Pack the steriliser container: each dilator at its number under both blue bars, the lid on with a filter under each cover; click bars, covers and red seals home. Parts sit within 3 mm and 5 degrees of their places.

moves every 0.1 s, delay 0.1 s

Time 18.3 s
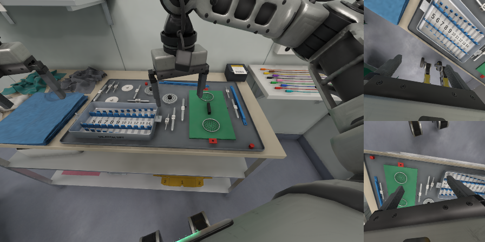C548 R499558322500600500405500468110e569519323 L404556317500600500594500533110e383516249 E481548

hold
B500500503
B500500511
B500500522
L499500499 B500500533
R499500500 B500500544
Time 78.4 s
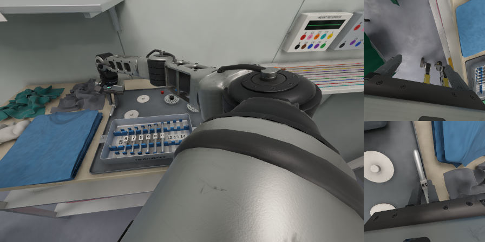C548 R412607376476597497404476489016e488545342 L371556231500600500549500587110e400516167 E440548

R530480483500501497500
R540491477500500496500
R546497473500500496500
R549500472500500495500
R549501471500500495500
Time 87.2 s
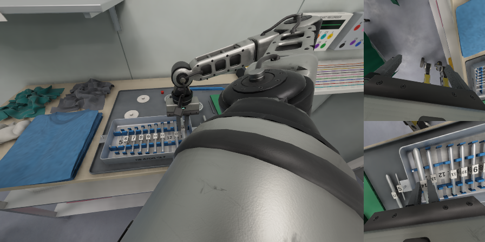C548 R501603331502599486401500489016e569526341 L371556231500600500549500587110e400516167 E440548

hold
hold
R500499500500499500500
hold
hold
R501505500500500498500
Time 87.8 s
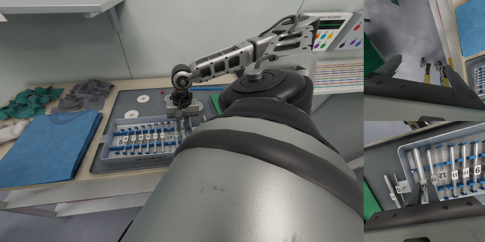C548 R501604331502599486401500488016e568526341 L371556231500600500549500587110e400516167 E440548

R501510501500500497500
R501513501500500497500
R501513501
R500512500
R500511499
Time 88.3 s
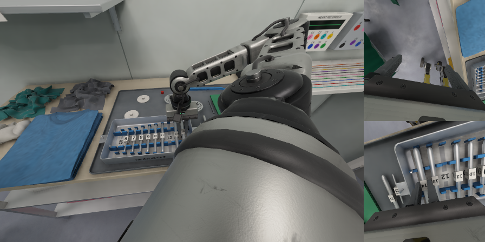C548 R501609331505599487401504488016e566528343 L371556231500600500549500587110e400516167 E440548

hold
R500502500500500500503
hold
R500499501
R500494500
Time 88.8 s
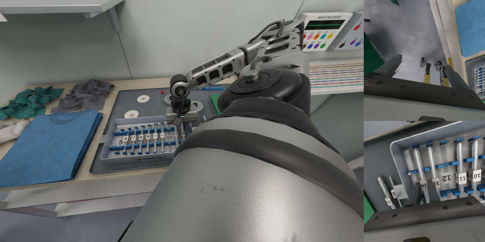C548 R501612331505599486401504488019e564529344 L371556231500600500549500587110e400516167 E440548

R500486500
R501473501
R506464503
R521470509503500501500e528487478
R537482517505500502500
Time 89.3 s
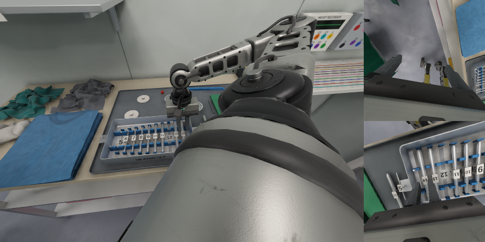C548 R502601332505599487401503488019e569526341 L371556231500600500549500587110e400516167 E440548

R547492522506500503500
R548499522507500502503
R541509519506500502500
R532517516505500501500
R519518510e504499492
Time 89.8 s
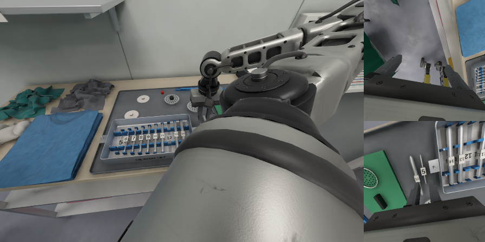C548 R522597341501600497401501488022e587516321 L371557231500600500549500587110e400516167 E440548

R507515503501500500500
R500509500
hold
hold
hold
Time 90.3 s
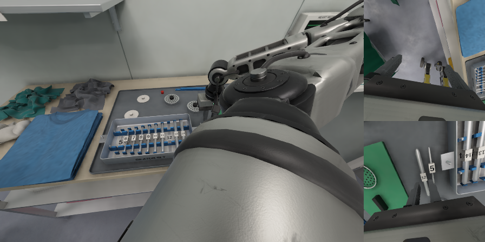C548 R529604344500600500401500488022e588515319 L371556231500600500549500587110e400516167 E440548

R500505500
R500511500
R500517501
R500519501
R500517500
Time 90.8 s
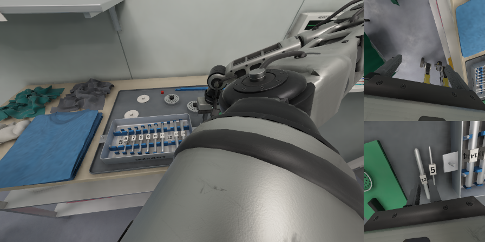C548 R529610344500600500401500488022e586516322 L371556231500600500549500587110e400516167 E440548

R500513500
R500507500
hold
hold
R500500499500500500492
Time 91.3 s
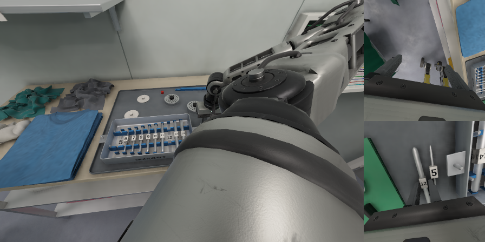C548 R529614344500600500401500488022e584517325 L371556231500600500549500587110e400516167 E440548

hold
hold
hold
R500493501
R500485501
R499471500e511496484
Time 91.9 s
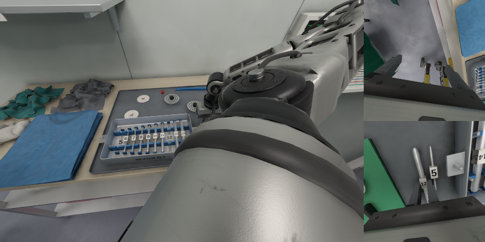C548 R529613344500600500401500488015e584517324 L371556231500600500549500587110e400516167 E440548

R497461499500502500500
R491464499500513500500
R484474500500527500500
R479485501500538500500
R478493500500543500500e491510517
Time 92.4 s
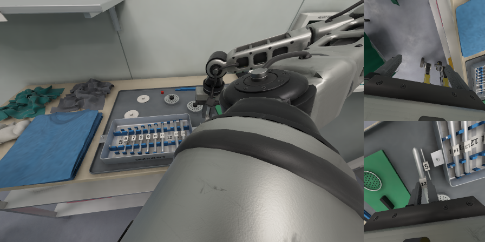C548 R525597344500600500400500508015e587515320 L371556231500600500549500587110e400516167 E440548

R477498499500546500500e488512520
R475500499500547500500e485511522
R475501500500546501500e483510521
R475500499500546501500e482511520
R476499498500546501500e484510518
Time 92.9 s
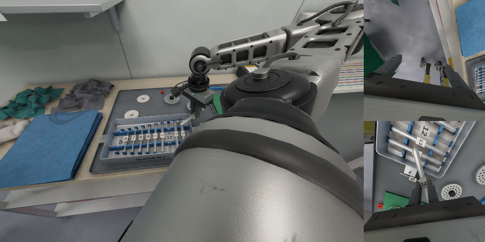C548 R514595344500600500432500574015e580520330 L371556231500600500549500587110e400516167 E440548

R477500496500546500500
R478500493500547500500
R479500491500547500500
R480500488500546500500
R481500486500546500500
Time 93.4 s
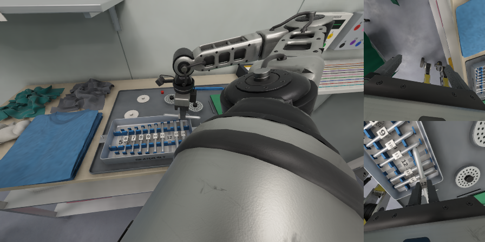C548 R500595341500600500520500598015e571525339 L371556231500600500549500587110e400516167 E440548

R482500484500547500500
R483500482500547500500
R485501482500546500500
R486504483500545500500
R488511486500536500500
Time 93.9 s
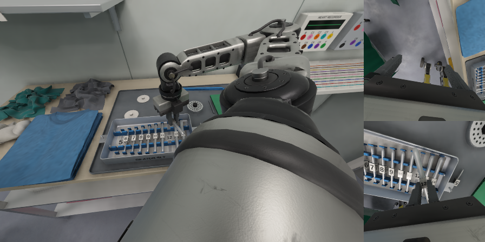C548 R491595332500600500587500550015e561530346 L371556231500600500549500587110e400516167 E440548

R490517489500525500500
R495518494500513500500
R499516498
R500509500500501501500
hold
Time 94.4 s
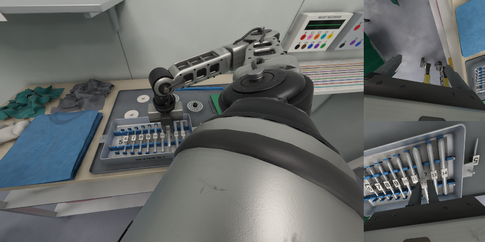C548 R487603327500600500599500512015e554534349 L371556231500600500549500587110e400516167 E440548

R500500500500500500500
hold
R500501500
R501505500500500498500
R502509500500500496500
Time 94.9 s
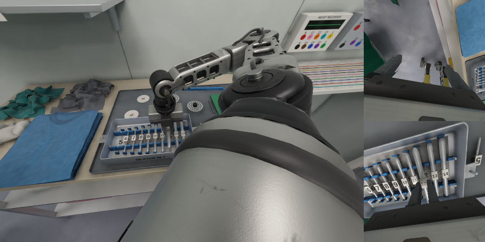C548 R487604328500600500599500512015e554534349 L371556231500600500549500587110e400516167 E440548

R501512500
R500514500501500499500
R500513500
R500511500
R501506500
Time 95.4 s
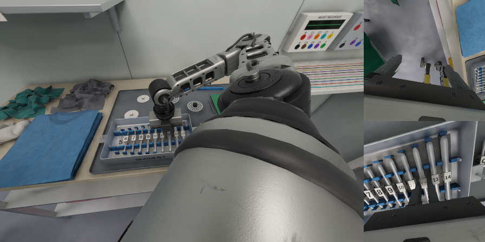C548 R487611328504600501599496512015e551537350 L371556231500600500549500587110e400516167 E440548

R500502500500500500503
hold
R500499500
R500493500
R500485500
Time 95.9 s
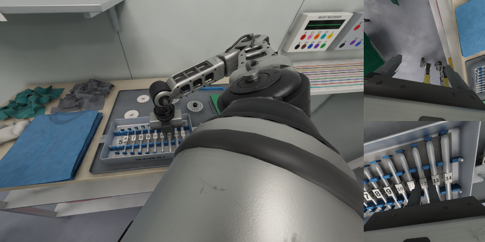C548 R487612327504600501599496512018e551538350 L371556231500600500549500587110e400516167 E440548

R500471501
R503461503
R514465515498501503500
R526477526495501507500e550474475
R538489529494501509500e558474462
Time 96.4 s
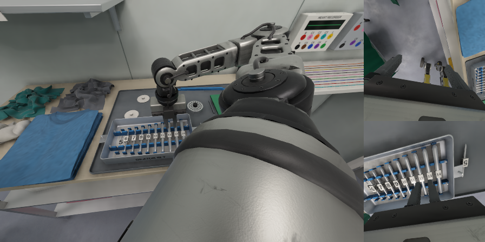C548 R491596332501600499599500511018e558532347 L371556231500600500549500587110e400516167 E440548

R545497523494501509503e557476454
R550500511494501509500e552477447
R552500500494501509500e545480442
R550500494495501509500e537484441
R544502492496500508500e526490448
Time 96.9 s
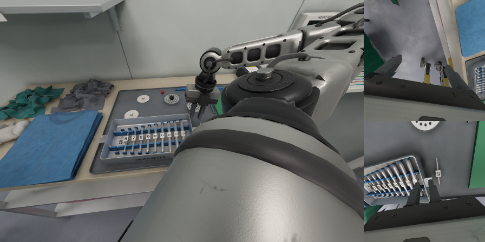C548 R516594339483598487598518508021e587519322 L371556231500600500549500587110e400516167 E440548

R529507495498500505500e513496469
R514511498e504500490
R504509500
hold
hold
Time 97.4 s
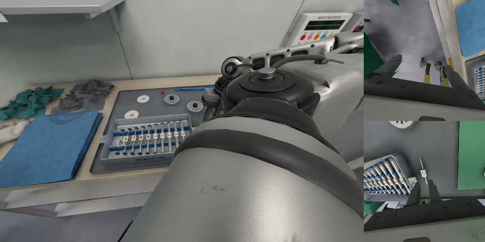C548 R527598337477596485597524507021e594517307 L371557231500600500549500587110e400516167 E440548

hold
R499505500499500500500
R498511499
R496518500
R494523500
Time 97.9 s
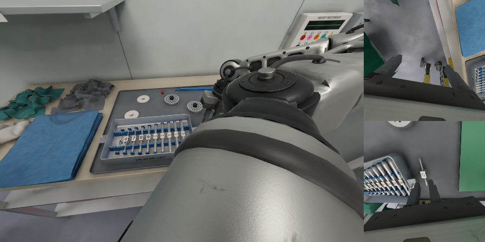C548 R526602337477596484597524507021e593517309 L371557231500600500549500587110e400516167 E440548

R494523500
R495520500
R497516499e495506510
R497512499e497505507
R498506500e497505504
